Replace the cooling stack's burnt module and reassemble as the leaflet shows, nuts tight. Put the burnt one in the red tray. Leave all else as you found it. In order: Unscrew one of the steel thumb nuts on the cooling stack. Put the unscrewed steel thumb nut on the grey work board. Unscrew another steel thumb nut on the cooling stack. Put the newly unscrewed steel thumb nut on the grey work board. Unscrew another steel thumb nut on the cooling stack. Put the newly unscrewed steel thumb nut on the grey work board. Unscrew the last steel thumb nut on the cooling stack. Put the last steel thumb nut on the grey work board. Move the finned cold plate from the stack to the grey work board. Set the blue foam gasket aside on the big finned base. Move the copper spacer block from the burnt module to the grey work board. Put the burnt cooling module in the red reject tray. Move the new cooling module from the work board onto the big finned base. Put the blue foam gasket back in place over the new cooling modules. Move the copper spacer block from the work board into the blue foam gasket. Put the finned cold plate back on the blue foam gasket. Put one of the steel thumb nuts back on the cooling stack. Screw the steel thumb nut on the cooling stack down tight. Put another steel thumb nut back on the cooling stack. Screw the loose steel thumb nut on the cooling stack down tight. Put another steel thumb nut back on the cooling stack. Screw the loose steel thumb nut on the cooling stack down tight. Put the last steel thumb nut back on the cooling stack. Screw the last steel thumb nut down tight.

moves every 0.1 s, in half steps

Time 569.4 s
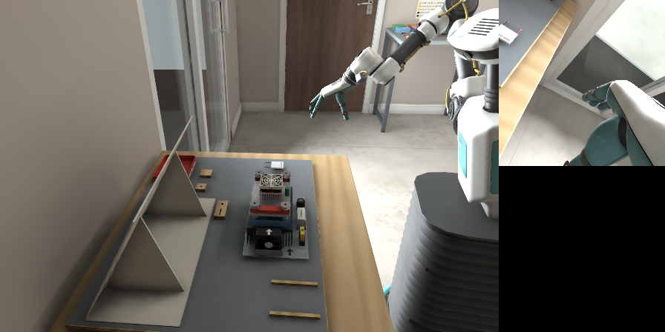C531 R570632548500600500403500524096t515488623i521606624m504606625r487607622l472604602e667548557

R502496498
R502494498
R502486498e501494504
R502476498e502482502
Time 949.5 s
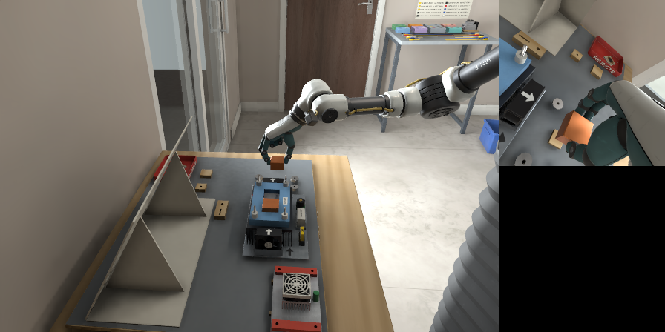C531 R520635482500600500400500510034t515524624i524572625m506572625r490543556l478541551e625589477

R499412474
R494426460
R490448439
R485466417
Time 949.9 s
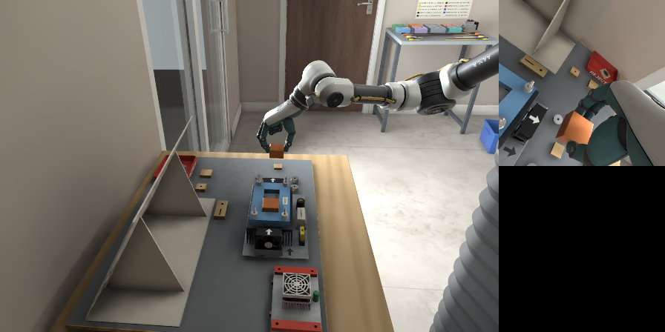C531 R518622472500600500400500510034t515524624i524572625m506572625r490543556l478541551e622587478

R484484401
R483492395
R483498397
R486498409
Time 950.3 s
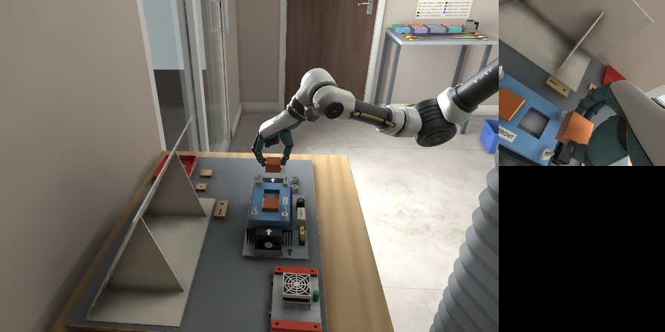C531 R515622454500600500400500510034t515524624i524572625m506572625r490543556l478541551e615599457

R489506427
R493514446
R498522470
R501524485
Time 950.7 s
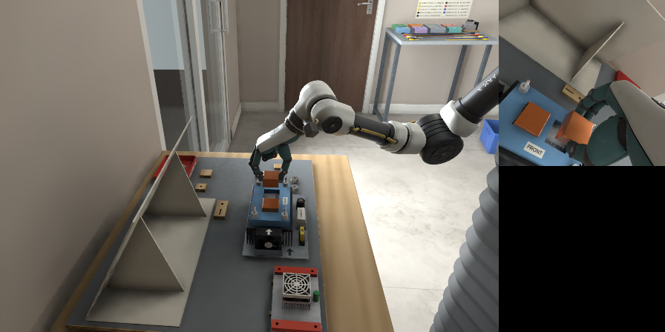C531 R513625442500600500400500510034t515524624i524572625m506572625r490543556l478541551e613603444

R503516493
hold
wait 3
Rt503537485
hold
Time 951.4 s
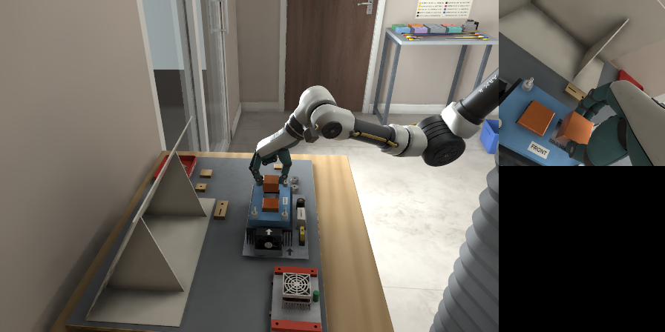C531 R513628441500600500400500510034t515524624i524572625m506572625r490543556l478541551e613604442

hold
R504504499
R504512499500498500500
R506516499
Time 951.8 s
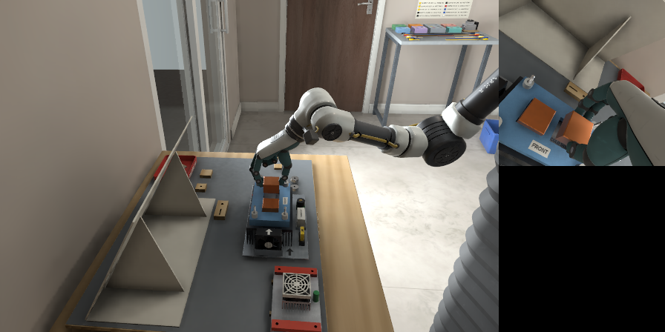C531 R513630442500600500400500510034t515524624i524572625m506572625r490543556l478541551e614604442

R504512499500498502500
hold
hold
R502494498
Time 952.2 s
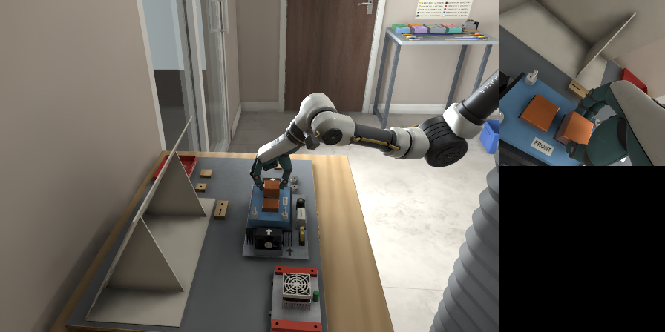C531 R513633442500600500400500508034t515524624i524572625m506572625r490543556l478541551e615605443

hold
hold
R502498498
R502500498
R502504500
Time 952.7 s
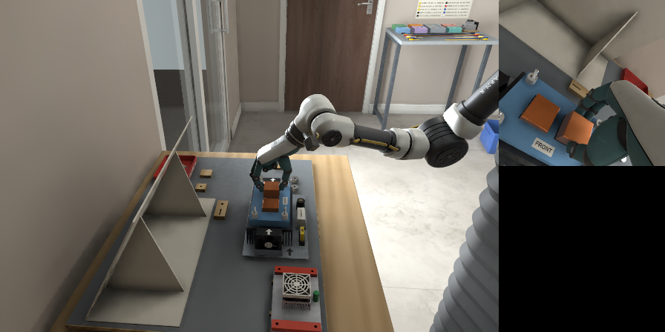C531 R513633442500600500400500508034t515524624i524572625m506572625r490543556l478541551e615605442

R504504499
R504504497
R502502498
R502504498
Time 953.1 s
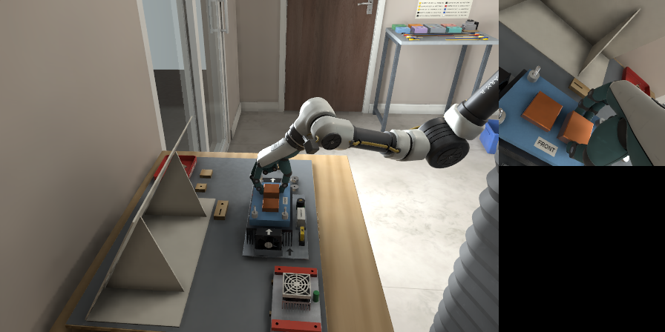C531 R513635442500600500400500508034t515524624i524572625m506572625r490543556l478541551e616605442

R504504497
R504504499
R504504499
R502494498
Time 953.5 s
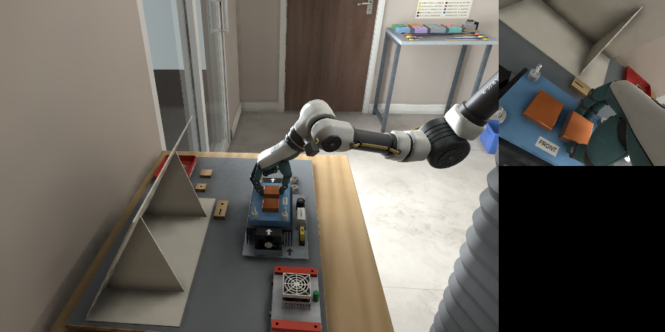C531 R513637442500600500400500508034t515524624i524572625m506572625r490543556l478541551e616605442

R502492498
hold
hold
hold
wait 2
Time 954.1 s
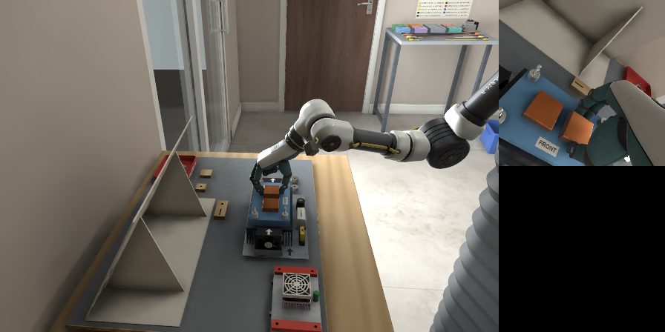C531 R513636442500600500400500508034t515524624i524572625m506572625r490543556l478541551e616605442

R504498497
R504502499
hold
R502494500
R502492498
